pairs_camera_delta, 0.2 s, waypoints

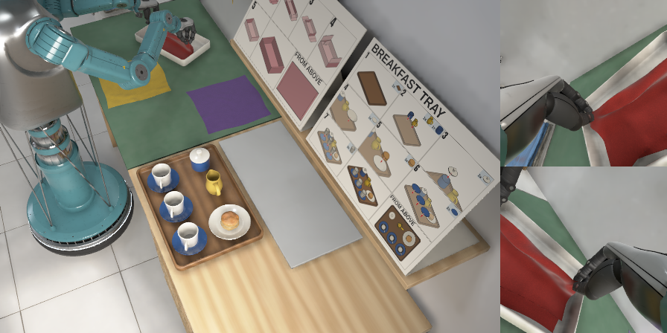R -253 -522 2143, 11 53 84, 61 -70 36, 0, tips 15 33 124, 21 44 123, 4 44 124. L -408 -625 2237, 12 53 84, -61 70 -36, 0, tips 16 -37 123, 20 -50 125, 4 -45 124. Base. Camera 1392, -1 -64 -77

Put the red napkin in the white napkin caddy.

R: position x=+7 y=+0 z=+13 rotation rx=+0.7 ry=+0.3 rz=-0.3 thumb thumb_x=+3 thumb_y=+15 thumb_z=-5 index index_x=-2 index_y=-7 index_z=-3 middle middle_x=+0 middle_y=-2 middle_z=-1 | L: position x=+5 y=+0 z=+11 rotation rx=+0.8 ry=+0.4 rz=-0.3 thumb thumb_x=+0 thumb_y=-13 thumb_z=-4 index index_x=+0 index_y=+9 index_z=-4 middle middle_x=+0 middle_y=+3 middle_z=-1
